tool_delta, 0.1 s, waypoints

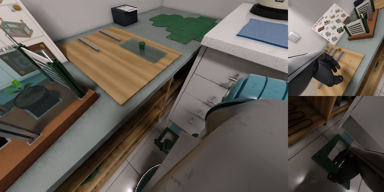R 158 929 126, -29 90 -32, 61 43 67, 31, tips 16 23 125, 24 68 125, 7 69 125. L -431 110 -297, -1 100 0, 50 0 -87, 20, tips 15 -30 124, 24 -65 125, 7 -65 125. Base. Head -47 54. Camera 1052, 0 81 59, 100 0 0

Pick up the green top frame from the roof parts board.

R500500499499500500485t503534488i497481494m499483493 L500500500500501501499t500500500i500500500m500500500 B500500500 E502495
